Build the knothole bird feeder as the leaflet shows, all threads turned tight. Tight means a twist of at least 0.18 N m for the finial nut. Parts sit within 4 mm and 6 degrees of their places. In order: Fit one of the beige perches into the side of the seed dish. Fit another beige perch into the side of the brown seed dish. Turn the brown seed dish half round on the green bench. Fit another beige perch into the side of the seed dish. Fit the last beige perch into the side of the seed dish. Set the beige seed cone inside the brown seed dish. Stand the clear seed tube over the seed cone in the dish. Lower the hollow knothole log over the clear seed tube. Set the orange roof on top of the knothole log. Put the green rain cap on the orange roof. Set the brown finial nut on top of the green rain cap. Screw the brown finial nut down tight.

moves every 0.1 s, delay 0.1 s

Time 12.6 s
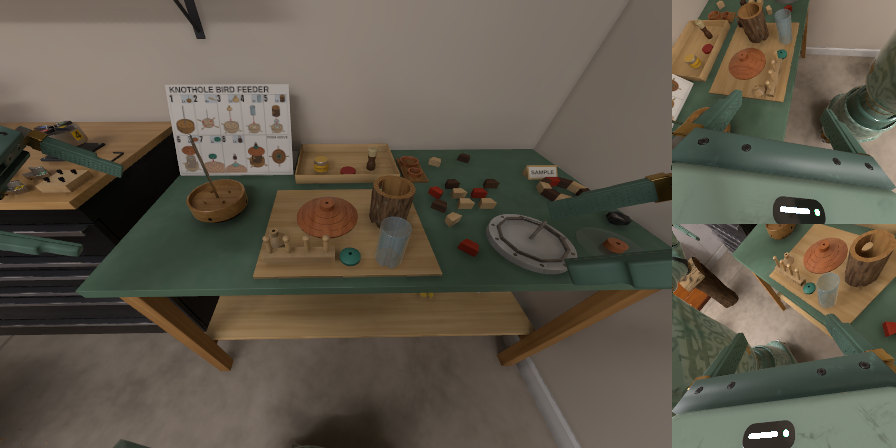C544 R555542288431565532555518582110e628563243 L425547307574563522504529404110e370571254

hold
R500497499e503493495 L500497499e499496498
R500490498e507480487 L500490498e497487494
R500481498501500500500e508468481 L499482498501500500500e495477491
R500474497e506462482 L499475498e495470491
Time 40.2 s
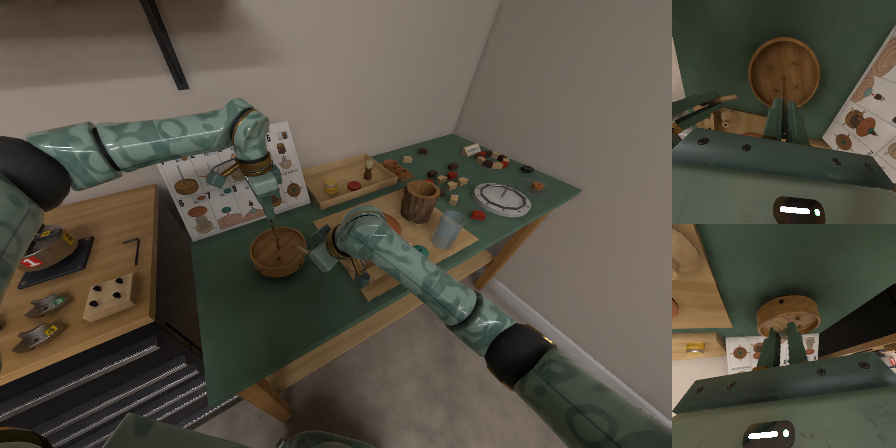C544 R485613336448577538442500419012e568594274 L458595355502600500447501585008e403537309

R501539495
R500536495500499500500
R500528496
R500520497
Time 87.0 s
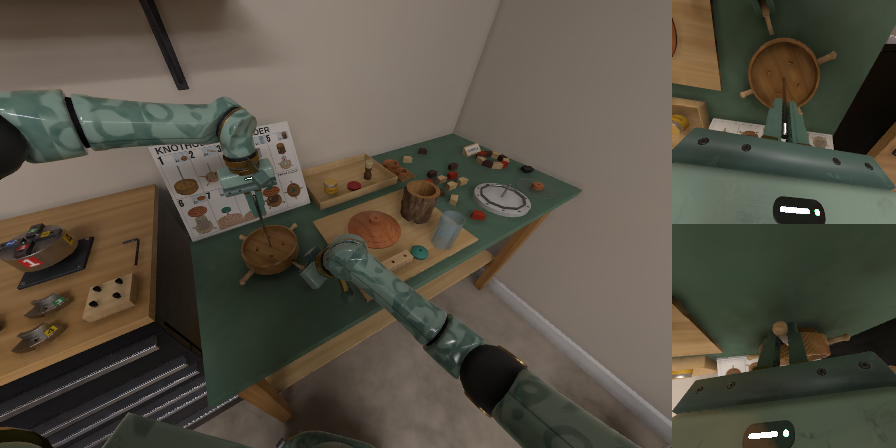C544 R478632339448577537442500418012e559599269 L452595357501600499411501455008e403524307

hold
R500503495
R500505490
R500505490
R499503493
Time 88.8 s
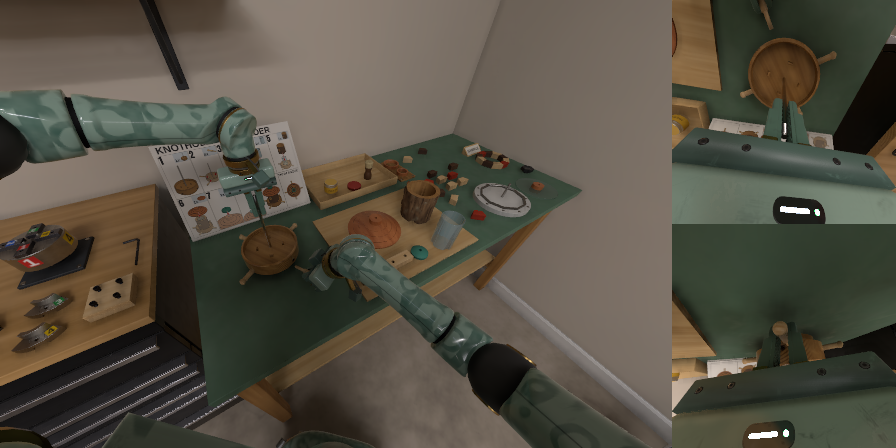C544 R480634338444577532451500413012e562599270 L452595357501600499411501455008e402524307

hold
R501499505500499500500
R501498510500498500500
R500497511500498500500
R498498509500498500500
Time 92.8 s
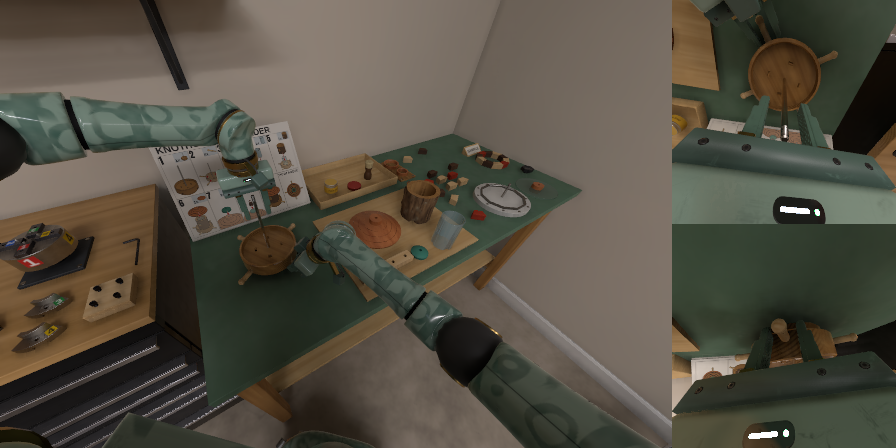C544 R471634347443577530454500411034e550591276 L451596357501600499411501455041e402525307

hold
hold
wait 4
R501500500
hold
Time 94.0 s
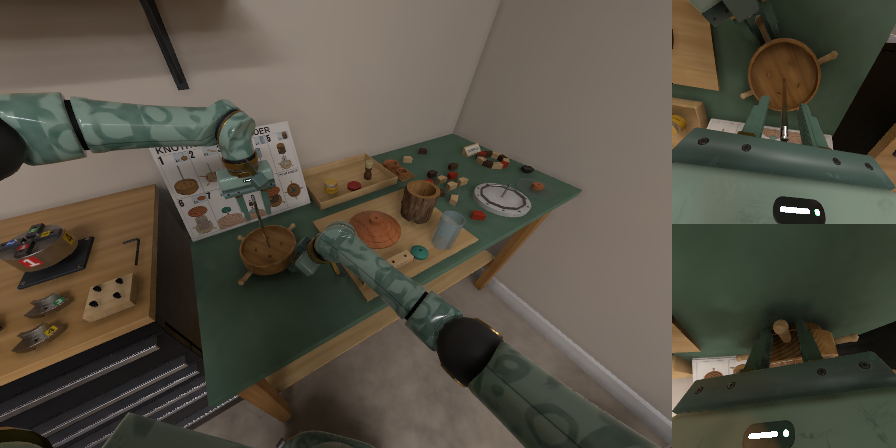C544 R471634347443577530454500411034e550591276 L451596357501600499411501455041e402525307

R512470494511488495500 L501465499
R512472494521476490506 L501462498
R514474494529467485500 L500462499
R518476492533462482507 L500464500
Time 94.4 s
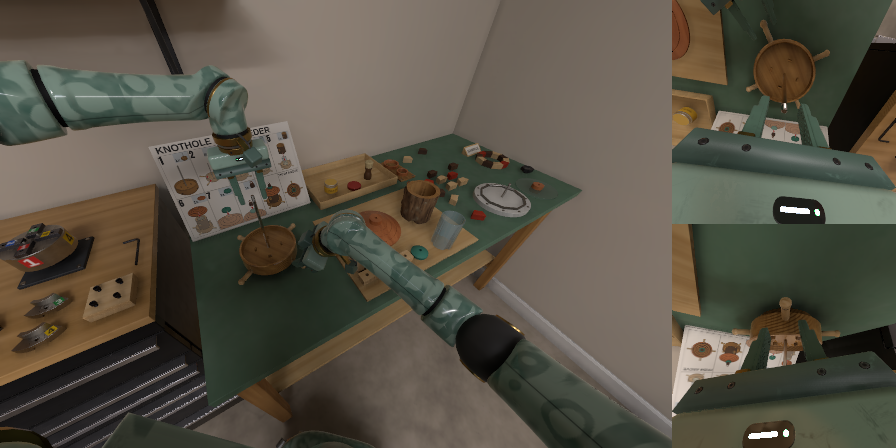C544 R476622345444576533476523406040e557591278 L451582357502600499410501455041e402519305

R522481489534461480500 L500472500
R525486488534461479508 L500481499
R527492488533461478500 L500491499
R528496487533461478506
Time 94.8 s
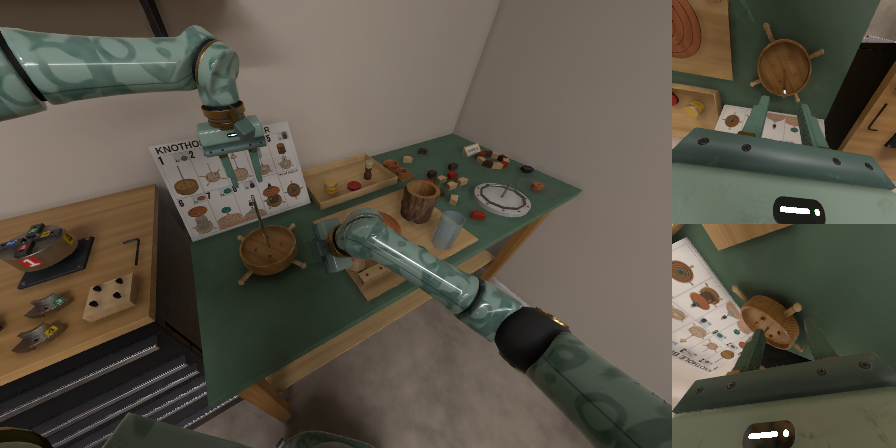C544 R487615340446574540545565439055e576586279 L451571357502600499410501456041e403513304

R528499486532462477500
R528501486532463476500
R527503487532463474500
R527506487532463473500
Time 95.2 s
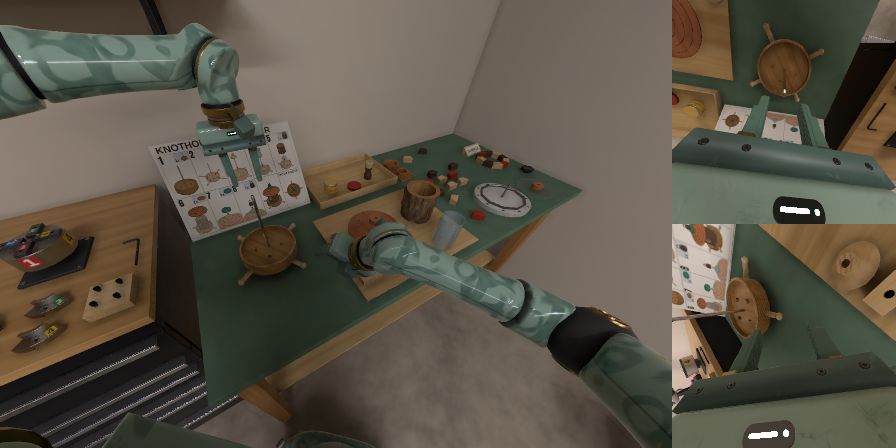C544 R498615334449573546583555505061e591582276 L451571357502600499410501456041e403513304

R527507487531463473500
R526507487528466474500
R521505490523473478500
R514504493516480484500
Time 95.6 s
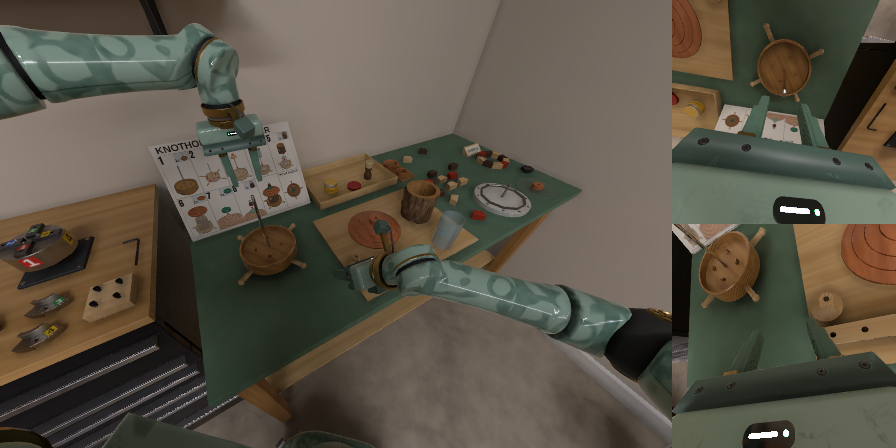C544 R508618329452571551581515556061e600577273 L451572357502600499410501456041e403513304

R507503496508489492500
R503501499503496497500
hold
hold
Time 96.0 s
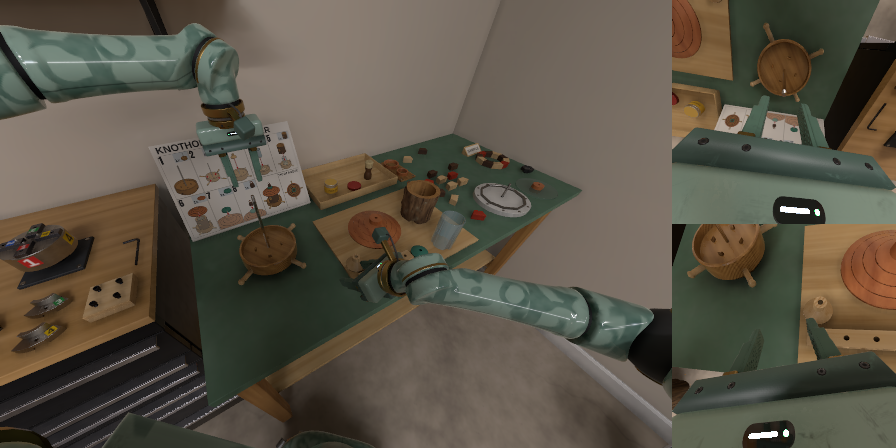C544 R511619328452570552573500568061e604575272 L451572357502600499410501456041e403513304

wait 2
B501499503
B504497513
B509493527
B514490541
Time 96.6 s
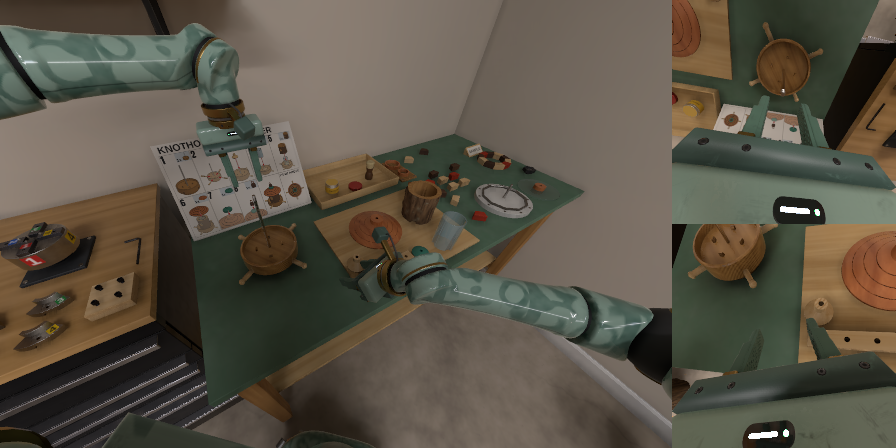C544 R511618328452570552574500568061e604575272 L451571357502600499410501456041e403513304

B519487552
B522485561
B524483568
B525482571
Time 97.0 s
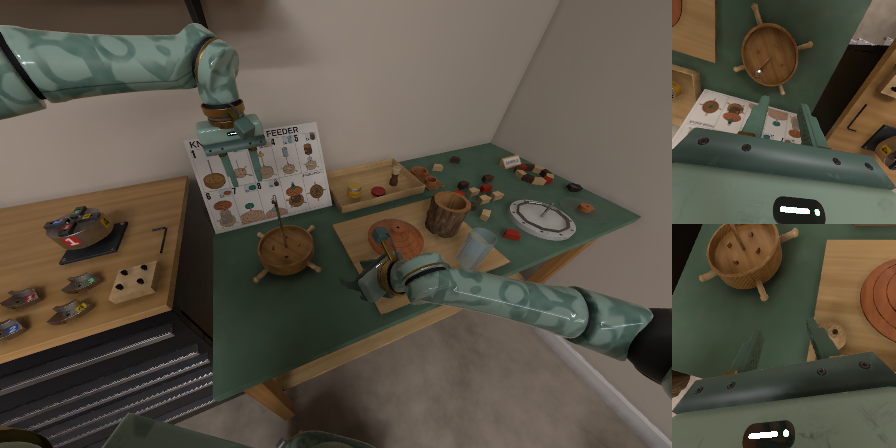C544 R511619328452571552574500568061e604575272 L451572357502600499410501456041e403513304

B525483570
B524484567
B521485560
R499499499 B518487551
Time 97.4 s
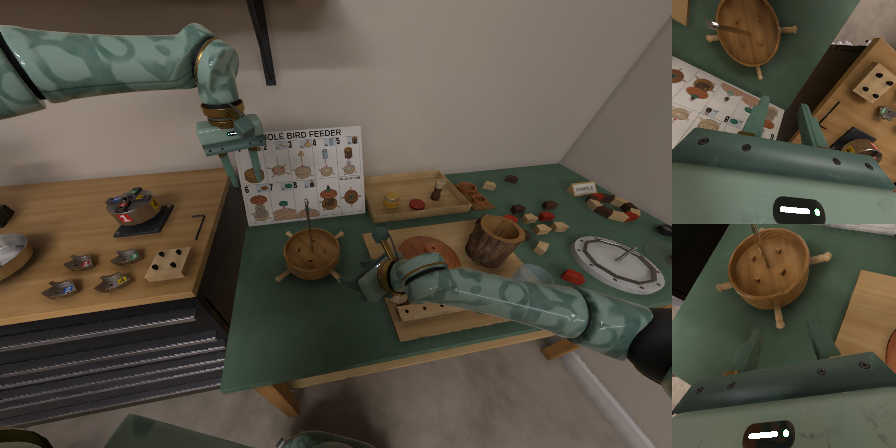C544 R511619328452571552574500568061e603575275 L451572357502600499410501456041e402513302

B513490538
B509494525
B504497511
hold
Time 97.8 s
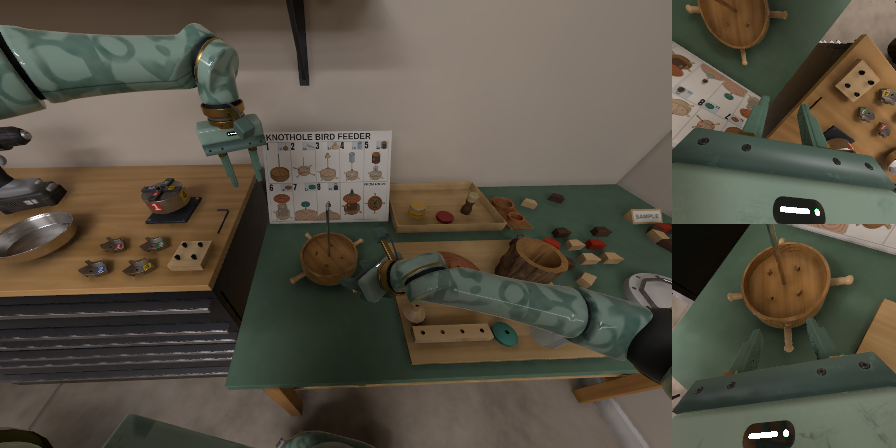C544 R510619328452571552574500568061e603575272 L451572357502600499410501456041e403513303

hold
hold
hold
hold
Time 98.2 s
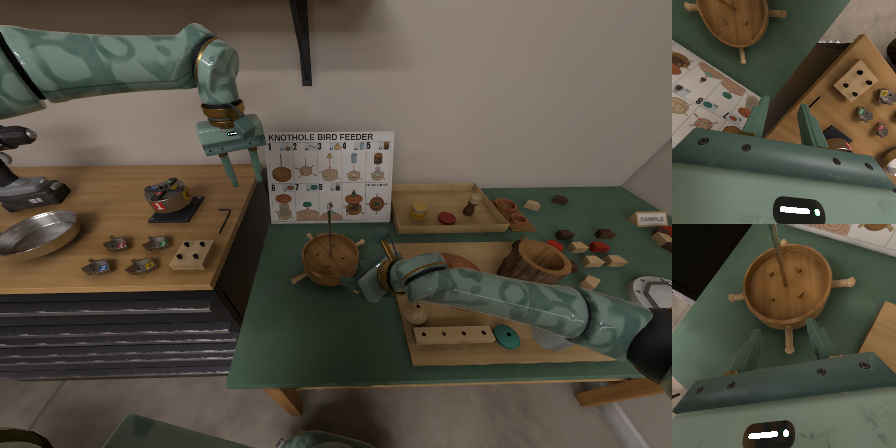C544 R511618328452571552574500568061e604575272 L451571357502600499410501456041e403513304

R510494494 L506498493502489493500
R522489487 L513496485504477485521
R534486481 L517496479503468478500
R540487477 L521497477501464474540
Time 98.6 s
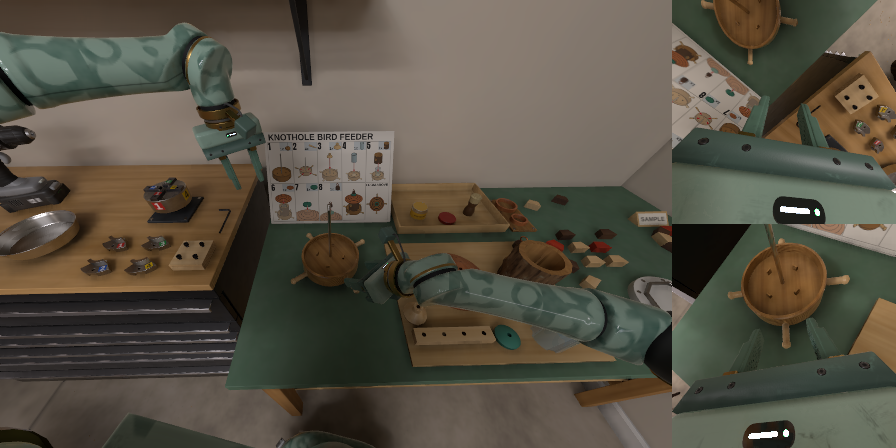C544 R516616325452570552574500568061e611571267 L454571353515599504423514438058e394518299

R544489476 L524499477498463471524
R546492475499500500500 L525501477495463470517
R546495474 L524504477491464468500
R546497474 L522506477488467467500e474525473
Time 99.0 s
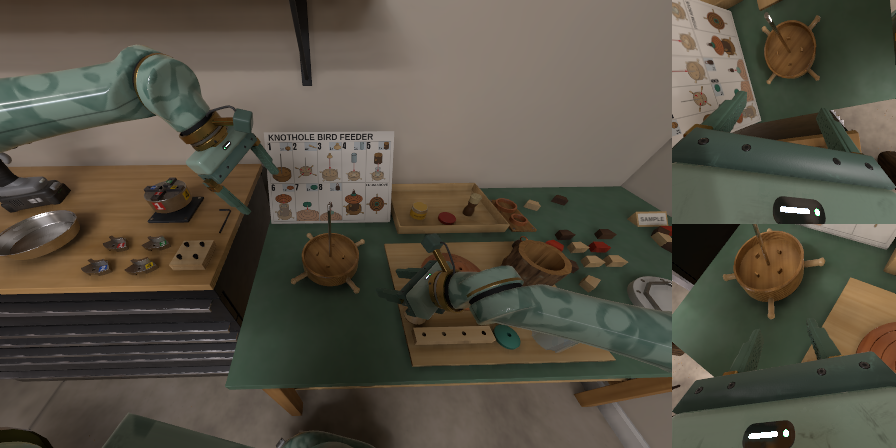C544 R535611315452571552574500567061e626563250 L464571344547587517475531408100e381529290

R544502476 L518509479486470466500e477523471
R540506479 L513510480485473467500
R528510486 L504509485486480473500
R516511492 L497506490489487481500
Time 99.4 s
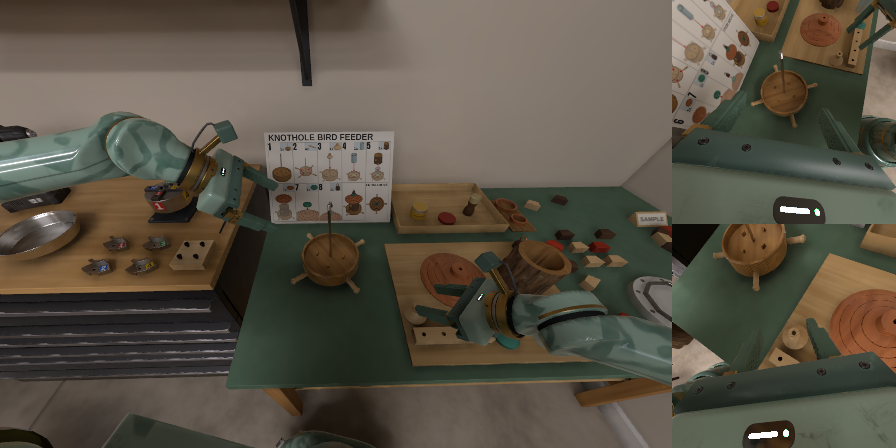C544 R550612306452571552574500567061e633557236 L470574337570567526522515404100e373536281

R507509497 L496503496494494490500
L498501499498498496500
hold
L500500499
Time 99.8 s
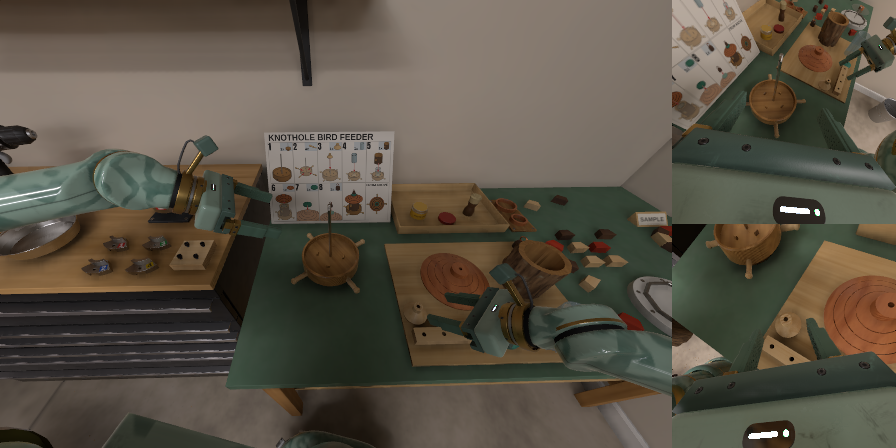C544 R555615304452571552574500567061e635556231 L469575335578556529535500406100e370540275

hold
hold
hold
R496508504500500500493
R492517509500500500485
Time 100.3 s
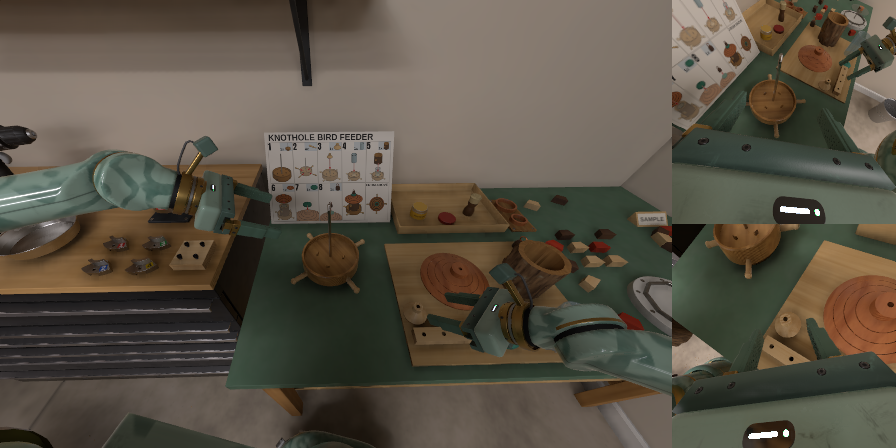C544 R554617305452571552574500567054e634557232 L469575335578556529535500406100e370540275

R489523512
R488523512
R489520510
R491515509501500500500
